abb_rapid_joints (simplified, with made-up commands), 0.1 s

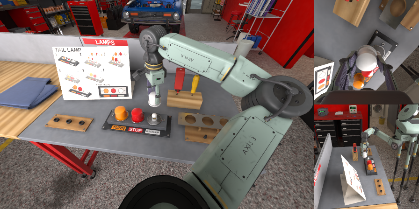R joints 48 107 -73 110 -68 99 -53, 654 78 142, 1 0 -100, -87 -49 -1, 53. Torso joints 598. Base. Head 8 45. Camera 237 11 510, 70 9 -71, 13 -99 0
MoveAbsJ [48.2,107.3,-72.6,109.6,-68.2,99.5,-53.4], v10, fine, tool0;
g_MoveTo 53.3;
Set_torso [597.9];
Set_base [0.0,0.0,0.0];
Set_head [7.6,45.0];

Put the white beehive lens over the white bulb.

MoveAbsJ [52.0,106.7,-70.5,117.5,-65.9,98.6,-49.1], v400, fine, tool0;
g_MoveTo 48.8;
Set_base [0.1,0.0,0.0];
